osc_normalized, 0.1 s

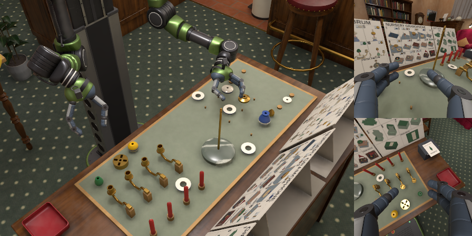R 445 -396 306, 53 -23 -82, -40 -92 0, 60, tips 0 -39 145, 12 38 147, -12 38 147. L 589 137 161, 85 -49 -17, -50 -86 -3, 57, tips 0 38 145, 12 -37 146, -12 -37 146. Base. Camera 1182 -725 1112, -50 48 -72, 72 70 -4

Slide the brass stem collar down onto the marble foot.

[0.000, 0.000, 0.000, 0.000, 0.000, 0.000, 0.05, 0.000, 0.000, 0.000, 0.000, 0.000, 0.000, 0.000, 0.000, 0.000, -0.031, 0.117, -0.079, 0.039, 0.018, 0.063, 0.08, 0.000, 0.000, 0.000, 0.000, 0.000, 0.000, 0.000, 0.000, 0.000, 0.000, 0.000, 0.000]
